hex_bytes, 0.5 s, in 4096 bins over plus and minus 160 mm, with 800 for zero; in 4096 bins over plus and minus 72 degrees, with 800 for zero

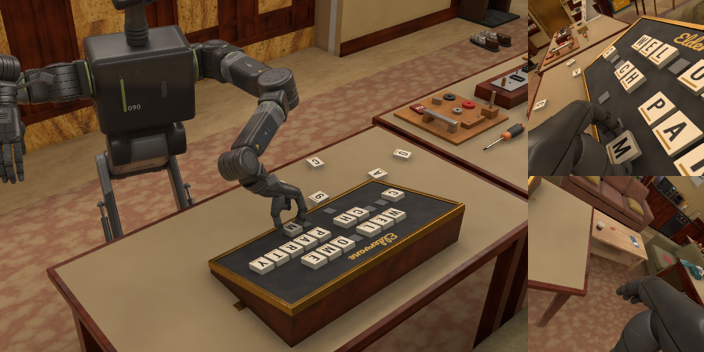R -570 780 1230, 0 100 1, 22 1 -97, 96, tips 15 -12 123, 21 106 124, 4 106 125, -13 107 122, -28 104 102. L 65 935 1194, 16 97 -20, -80 1 -60, 33, tips 15 -20 124, 23 -68 126, 7 -68 126, -10 -42 56, -22 -42 51. Base. Camera 996, 0 55 83, 100 0 0

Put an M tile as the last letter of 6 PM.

8008008008008008000008008008008008008008008008008008008008008008007FB81A7317EE8017FC5FC7FA8BA80380072C801801719806803810829807823824800800800
